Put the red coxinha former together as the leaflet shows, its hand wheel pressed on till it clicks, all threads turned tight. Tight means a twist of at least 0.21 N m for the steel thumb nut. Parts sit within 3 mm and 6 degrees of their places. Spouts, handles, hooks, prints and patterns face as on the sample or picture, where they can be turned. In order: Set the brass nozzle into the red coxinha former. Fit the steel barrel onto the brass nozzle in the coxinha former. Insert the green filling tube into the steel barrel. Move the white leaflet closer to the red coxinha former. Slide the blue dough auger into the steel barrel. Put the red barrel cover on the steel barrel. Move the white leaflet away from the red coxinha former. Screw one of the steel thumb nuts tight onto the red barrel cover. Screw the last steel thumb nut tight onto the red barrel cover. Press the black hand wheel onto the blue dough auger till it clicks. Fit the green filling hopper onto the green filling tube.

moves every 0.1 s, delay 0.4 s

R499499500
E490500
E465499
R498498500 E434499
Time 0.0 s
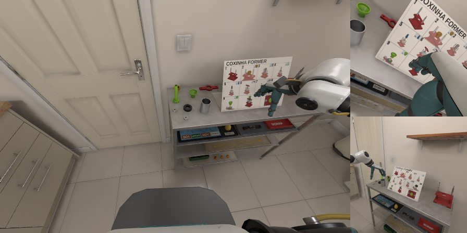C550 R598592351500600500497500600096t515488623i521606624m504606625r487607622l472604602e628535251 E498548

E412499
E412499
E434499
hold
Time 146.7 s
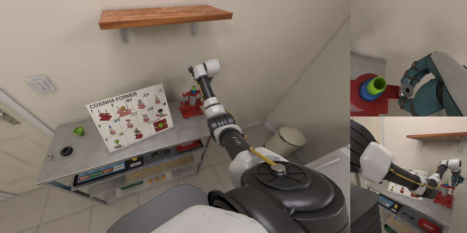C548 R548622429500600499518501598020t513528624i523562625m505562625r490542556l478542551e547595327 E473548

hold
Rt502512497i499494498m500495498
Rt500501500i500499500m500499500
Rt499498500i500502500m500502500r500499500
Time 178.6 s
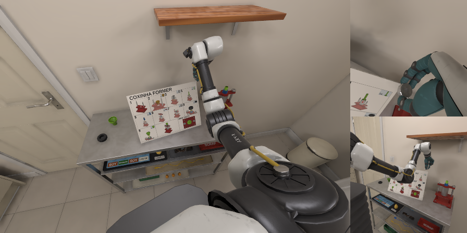C548 R535595418500600499490501599020t515527624i524562626m506562625r490543556l478542551e545592329 E473548

hold
hold
hold
hold
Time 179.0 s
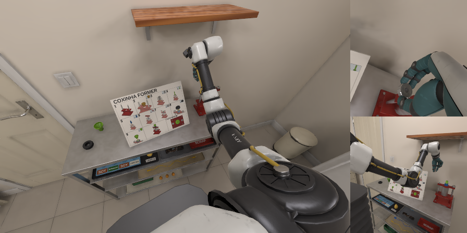C548 R535595418500600500490500599020t515527624i524562626m506562625r490543556l478542551e545592329 E473548

Ri498490497m501494498
hold
hold
hold
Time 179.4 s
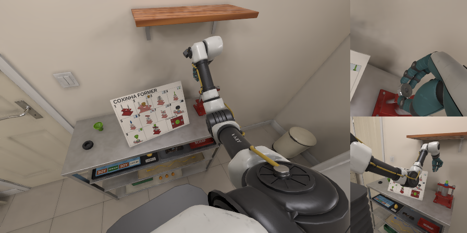C548 R536595418500600500490501599020t515527624i524562626m506562625r490543556l478542551e546592329 E473548

R505504502500502500500
R511510505500504500500
R520519510500507500500
R523524513500508500500
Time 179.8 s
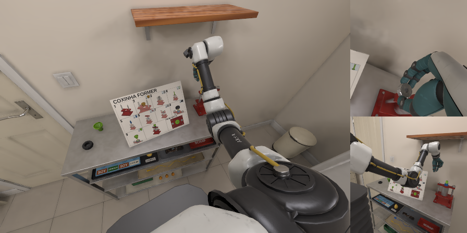C548 R536595418500600499490501599020t515527624i524562626m507562625r490543556l478542551e546592329 E473548

R523529513500509500500
R518528510501508500500m499493497
R511525506501507500500t502518495i497488496m499492497
R506521502501505499500t502515496i498490496m499494497
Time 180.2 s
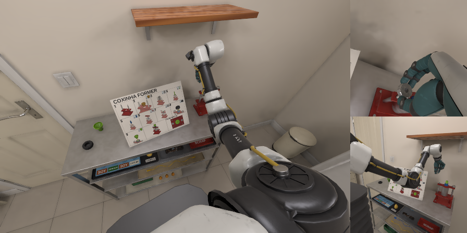C548 R542602422500600499498501600020t515527624i524562626m507562625r490543556l478542551e549593329 E473548

R502517500i498490497
R500514499500501500500
R500508498m500494498
hold
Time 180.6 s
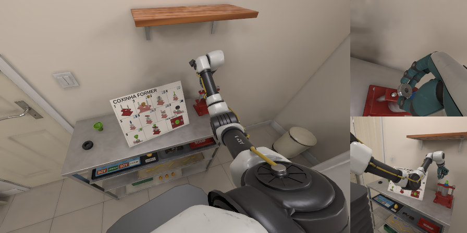C548 R548613426500600499507501600020t515527624i523562626m506562625r490543556l478542551e550595327 E473548

hold
hold
hold
hold
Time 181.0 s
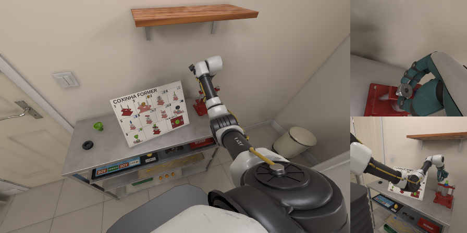C548 R548618426500600499508501600020t515527624i524562626m506562625r490543556l478542551e550596326 E473548

hold
R499499499
R499500500
R499502500
R499503499
R499505498
R500505498
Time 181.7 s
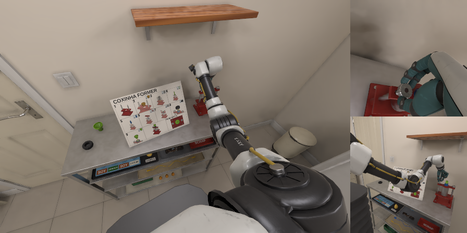C548 R548618426500600499508501600020t515527624i524562626m506562625r490543556l478542551e550596326 E473548

R500504498
R500502499500504500500
R499500499501512500500
R499498499501518500500t502517496
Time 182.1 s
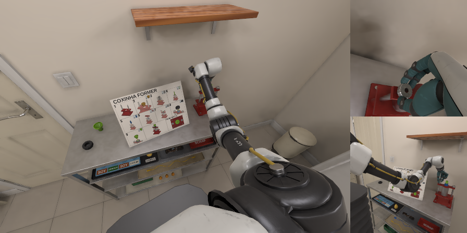C548 R548620426500600499508501600020t515527624i524562626m506562625r490543556l478542551e550597326 E473548

R499498499500521499500t502520494i498490496m500494497
R499498499500517499500t503522494i498489496m500492497
Rt503523493i498488496
Rt504521494i499490496m500493497
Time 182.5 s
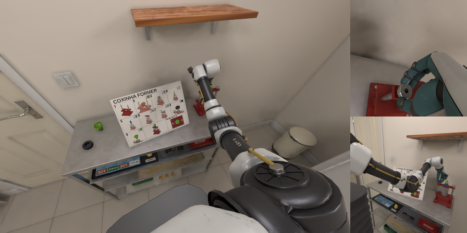C548 R548621426500600500521500598020t515526624i523561626m506562625r490543556l478542551e548598326 E473548

Rt505523493i498489496m500492497
Rt505519494i498490496m500493497
Rt503512497i499494498m500496498
Rt501504499i500498499m500499499
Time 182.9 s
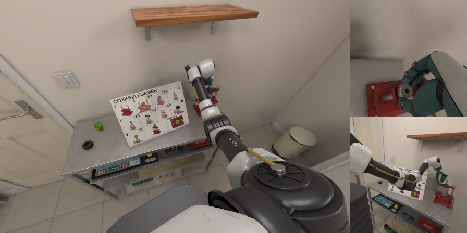C548 R548621426501600500535500594020t513527624i524560625m507562625r490543556l478542551e544597326 E473548

Rt499499500i500501500m500501500
Rt500497500i500503500m500503500
R499498498t500496500i500505500m500505500
R498500495t501489500i500515500m500515500r500498504l500499504
R498501491t501492500i500513500m500512500r500499504l500499503
R498500487t501496500r500498507l501498506
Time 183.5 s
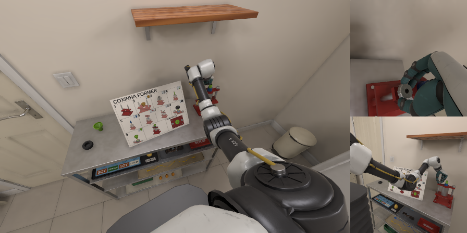C548 R548621426501600500535500594023t513524624i524562625m507563625r490543556l478542551e544597326 E473548

R500498485t501501500i500502500l500500503
R504498485r500500504l500500503
R508498485500501500500r500500502l500500502
R510499483m499498500r500500502
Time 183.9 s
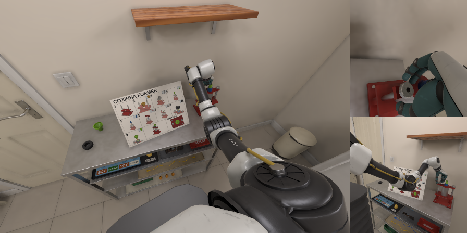C548 R547622424500600500535500594045t514516624i524575625m507576625r490541559l478541554e545599324 E473548

R508499482i498492500
R499498484i498488499r500500501l501500501
R488498489i499486499r500500501
R480498496i500487499
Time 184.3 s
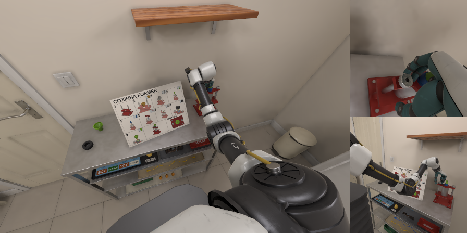C548 R549622419500600501536499593049t515517624i525584626m507577625r490541564l478540558e550603321 E473548

R475498503i501490499l500499501
R472498507
R473500510i503502500
R478501514i503506501
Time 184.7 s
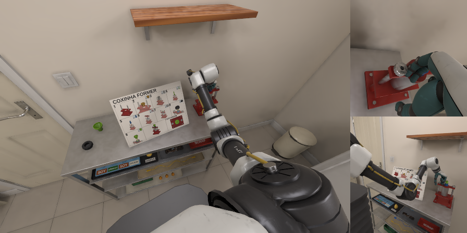C548 R549622415501600500537500593045t515517624i521577625m506576625r490540566l479540559e549605319 E473548

R482502517i502507501m504509503
R496504516i501506501m503513504
R510504510i500505501m503514504
R520502502m501512503
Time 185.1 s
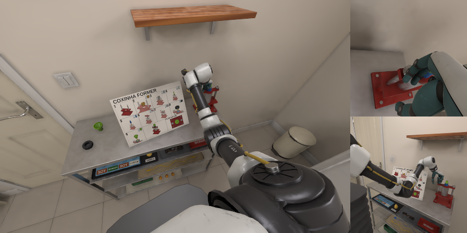C548 R542621418501600501538499593036t515517624i523569624m504567622r490540566l479539560e542604323 E473548

R522498495m500508501
R522497490m499502500
R519497488m498496500
R516498486i498496499m498494499
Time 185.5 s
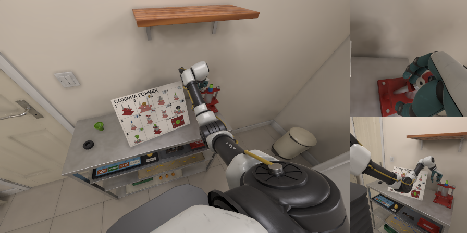C548 R542622422500600500536500593045t515517624i524576625m509578626r490540566l479539560e544601323 E473548

R511499483i496490499m498494499
R500499485i497486499m499495499
R488498489i498486499
R480498497i500488499
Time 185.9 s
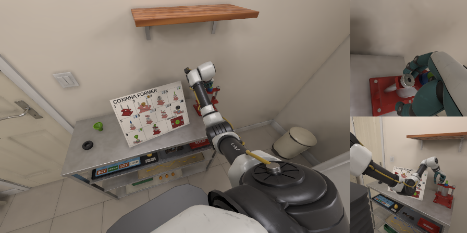C548 R549622419500600500536499593052t515517624i527586626m508583627r490540566l479539560e550603320 E473548

R476498503i501492499
R473498507i502494500
R475500509i502504501
R478501514i503506501
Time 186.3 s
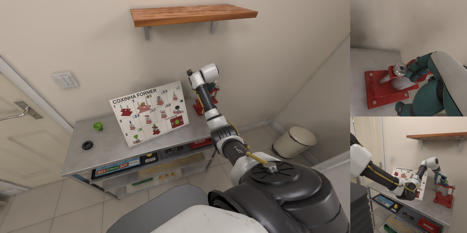C548 R549622415501600500537500593045t515517624i521577625m506577626r490540566l479539560e549605319 E473548

R483503517i502506501m503508502
R497504515i501506501m502512503
R510503510m502513503
R519501502m501513503
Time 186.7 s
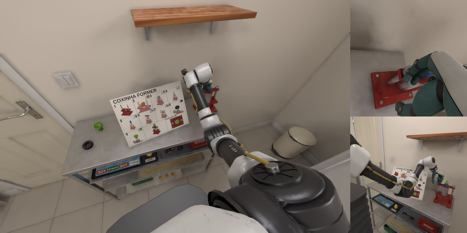C548 R542621418501600501537499593036t515517624i522569625m504568623r490540566l479539560e542604323 E473548

R522500495
R523499490
R520498488m498497500
R517498485m498494500
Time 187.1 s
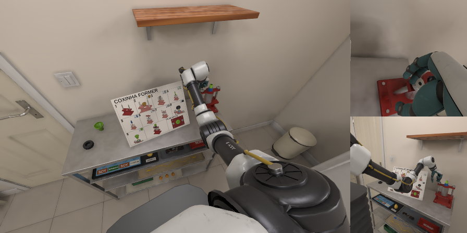C548 R542622422500600500536500593044t515517624i524576626m508576625r490540566l479539560e543601323 E473548

R512498483i497491499m499494499
R506498487i497487499m499494499
Ri499487499
Ri500491499
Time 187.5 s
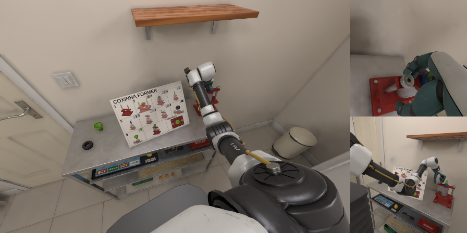C548 R549622419500600501536499593052t515517624i526585626m507583626r490540566l479539560e550603320 E473548

hold
Ri500498500
R495499498i501500500
R489499496i501502500
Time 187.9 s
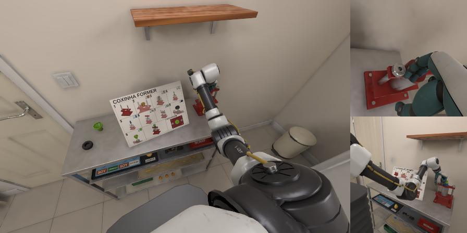C548 R551622416500600500536500593043t515517624i523574625m506577626r490540566l479539560e552605320 E473548

R482499496i502503501
R477499500i502503501
R474499505i503505501
R476501509i504509501
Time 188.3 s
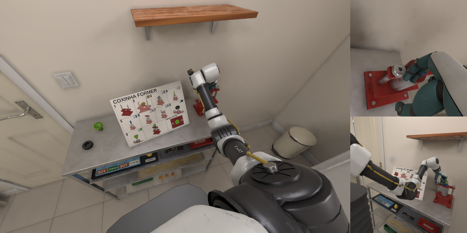C548 R551622416501600500537500593042t515517624i522571625m506577626r490540566l479539560e551605319 E473548

R479502512i503511501
R483503515i502509501m502507502
R492503515i499502500m502511503
R505503511i499498500m502513503
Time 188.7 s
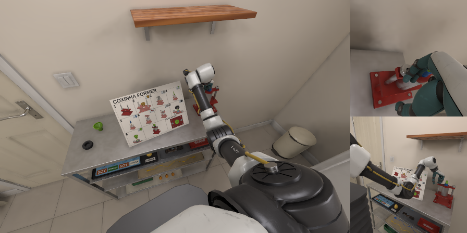C548 R544621417501600500537499593038t515517624i523569624m504572624r490540566l479539560e545605322 E473548

R516501504m501512503
R521499497m500509502
R523498492m499505501
R522498489m498498500
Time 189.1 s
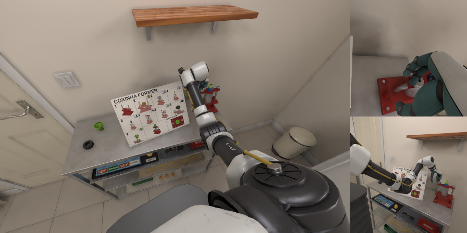C548 R540621421501600500536499593043t515517624i525579625m507571624r490540566l479539560e541601324 E473548

R518498487i499499500m498494499
R516498484i497493500m498493499
R510498484i496488499m499494499
Ri497486499
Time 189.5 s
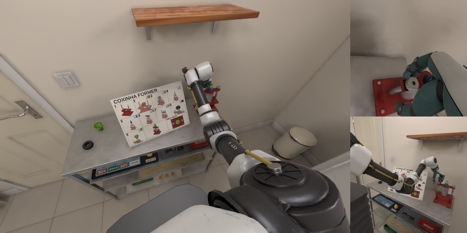C548 R546622421500600500535500594051t515517624i526580626m508586627r490540566l479539560e547602322 E473548

Ri499488499
Ri500494499
R499499500
Ri501500500
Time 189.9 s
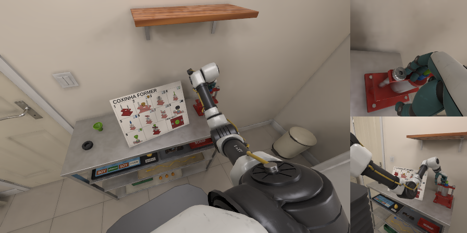C548 R551622416500600500536500593046t515517624i523579625m506578626r490540566l479539560e552605319 E473548

R497499498i501502501
R495499497i502503501
R492499497i502504501
R491499497i502504501
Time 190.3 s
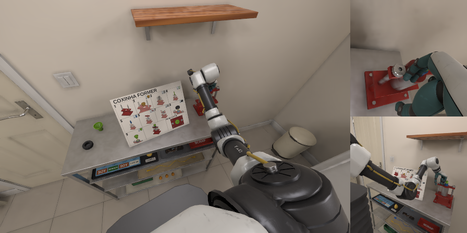C548 R551622416501600500536500593041t515517624i522570624m506577626r490540566l479539560e552604320 E473548

R489499498i502504500
R488500499i503504500
R487500501i504505500
R487499502i504507501
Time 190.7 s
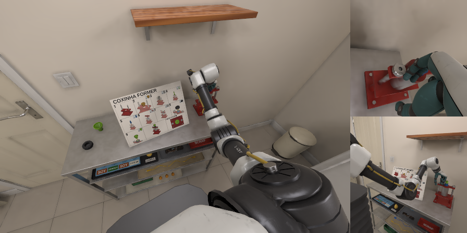C548 R550622416501600500537500593043t515517624i522573625m506577626r490540566l479539560e551605320 E473548

R488499504i505510501
R491500505i504512502
R492501505i504514502
R492501504i504516502
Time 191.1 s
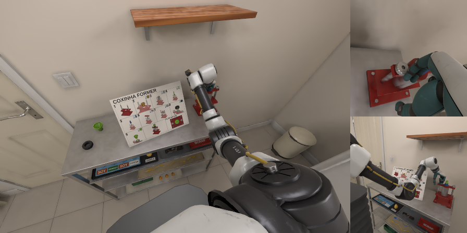C548 R547622415501600500537500593041t515517624i522569624m506577626r490540566l479539560e548606320 E473548

R491501505i504517501m501501500
R490501506i503518501m502501500
R488501507i503519501
R487501507i503521501
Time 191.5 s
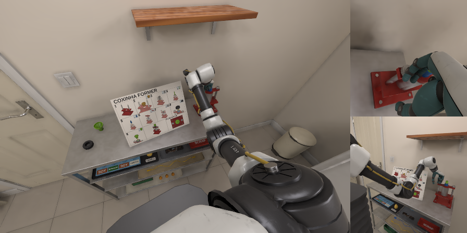C548 R545621416501600500537500593040t515517624i524569624m505575625r490540566l479539560e547605321 E473548

R498500502500500500500i503522501m503503501
R500501502500498501500i503523500m503505501
Ri503523500
Ri502523500m504504501
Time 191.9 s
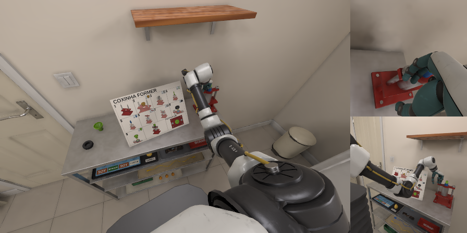C548 R544621417501600500538500593040t515517624i524570625m504574624r490540566l479539560e544605322 E473548

Ri502524500m504504502
R498501505i502524500m504504502
Rt500502500i501520500m504503502
R498499505501496501500t500504500i499505501m501500501
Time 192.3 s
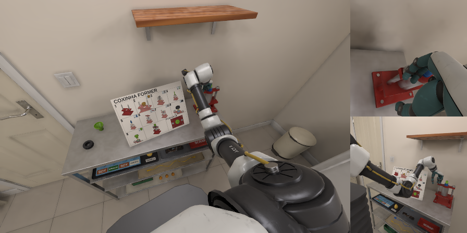C548 R545621416501600500537500593041t515517624i524572625m505575624r490540566l479539560e546605321 E473548

R497495504501493501500t501510499i499498500m501497500r500500498l500501498
R497491503500488501500t500501500i499502500m501499500r500499500l501500500
R497488502500484500500i500504500m501501501r500500501
R499488501500482500500r500500501l500500501
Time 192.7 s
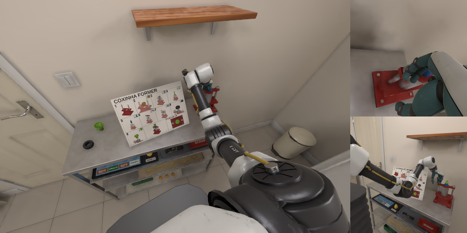C548 R545621416501600500537500593041t515518624i525573625m506575625r490540566l479539560e547605322 E473548

R500491501500481500500i500501500
R503493503501481501500
R503496506501481501500i500499500
R504498507500481501500
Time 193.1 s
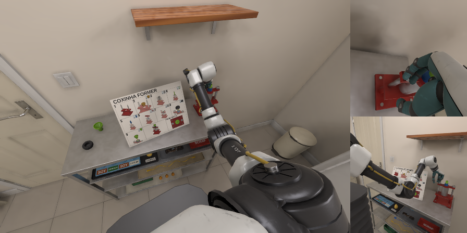C548 R544619416501600500521500598038t515521624i524574625m506573625r490540566l479539560e551604320 E473548

R503498507500481500500
R503499507500482500500
R503499506500482500500
R503498507500482501500
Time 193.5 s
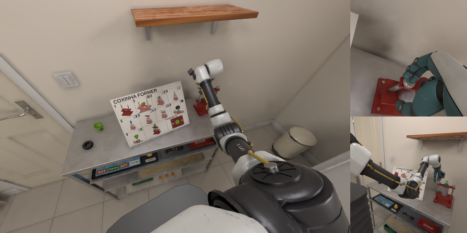C548 R545617419500600500495500600039t515520624i524574625m506574626r490540566l478539560e556601322 E473548

R503498506501482501500
R503498507501484500500
R504499508500488500500
R503498506500493500500
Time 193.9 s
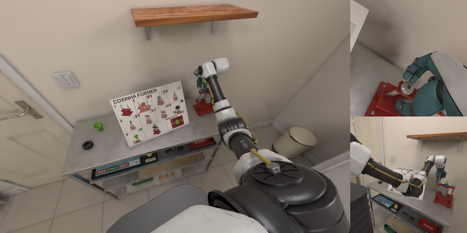C548 R546617421500600500471500596039t515520624i524574625m506574626r490540566l478539560e559596324 E473548

hold
R500498499
hold
hold
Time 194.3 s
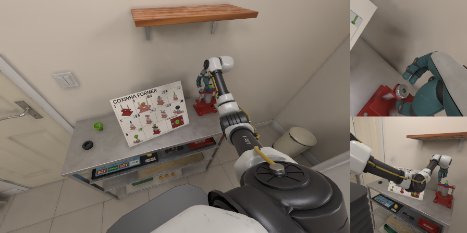C548 R548618425499600500453500588039t515520624i524574625m506574626r490540566l478539560e558590328 E473548

hold
hold
hold
R500498498
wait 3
R499503497t500505500i500495500m500494500
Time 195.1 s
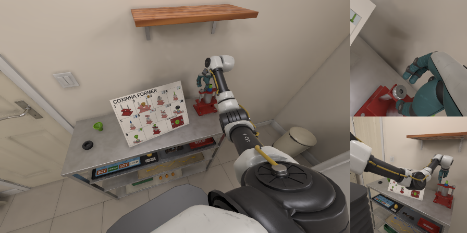C548 R548618426499600500452500588039t515520624i524574625m506574626r490540566l478539560e558590328 E473548

R498507497
R497510497500500499500t500505500i500495500m500494500
R498509498500501499500t500504500i500495500m500494500
Rt500504500i500495500m500494500
Rt500504500i500495500m500494500
Rt500505500i500495500m500500499
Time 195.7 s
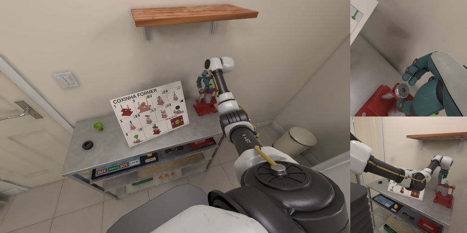C548 R548621425500600500452500588029t515525624i524569625m506568626r490540566l478539560e558591328 E473548

Rt500501500i500499500m500497499
Rt501515496i499494498m500491496r500500498l501500499
R499499498t502526491i498488496m499485494r500500497l501500497
Rt503530488i497486495m499483493r500500497
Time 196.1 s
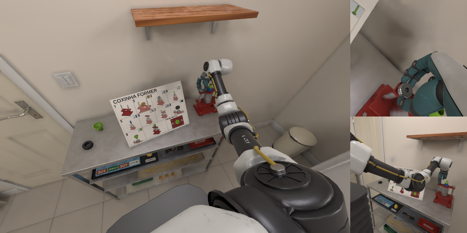C548 R548622425500600500453500588022t515527625i524564626m506565626r490540566l478539560e558592327 E473548

Rt503527490m499485494r500500497l501500497
Rt503526490r500500497l501500498
Rr500500497l501500498
Rt504530488i498485495m500483493r500500497l500500498
Rt504533486i498484494m499481492l500500498
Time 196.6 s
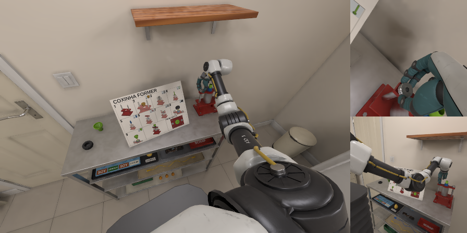C548 R548622425500600500453500588019t515530624i523563625m506564626r490540563l479539557e558592327 E473548

Rt505537483i498482493m499480491r500501497l500500498
Rt504534485i497484494m499482491l500501498
Rt505535484i497484494m500481491
R500498498500504500500t504533485m500482491r499501498l500501499
R500498498501512500500t505535484m500481491l500501499
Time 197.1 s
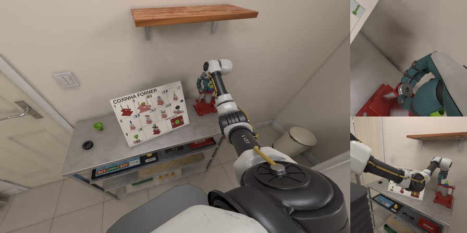C548 R548622425500600500452500588018t515530624i524562625m505563626r490540558l479539553e558592327 E473548

R500498499501518500500t505536483i497482493r500501499
R500498499500521500500m500480490r500502499l500501499
R500498499500520500500i497483493
R500498499500520499500
R501498499500516499500t511536483m498478490
